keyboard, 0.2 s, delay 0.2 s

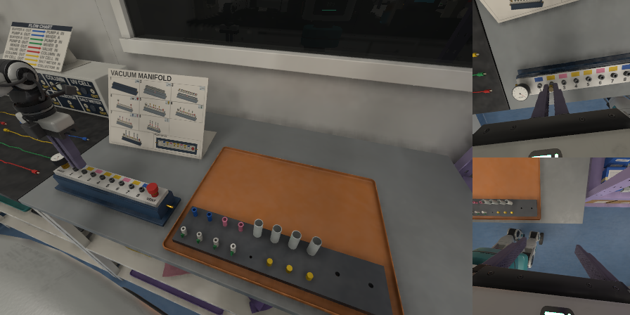R 389 129 -15, 0 100 0, 89 0 -45, 128. L -476 414 436, 0 100 0, 94 0 -33, 11. Base. Head 27 42. Camera 533, 0 67 74, 100 0 0

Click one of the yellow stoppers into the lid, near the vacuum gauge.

L> f6 x11
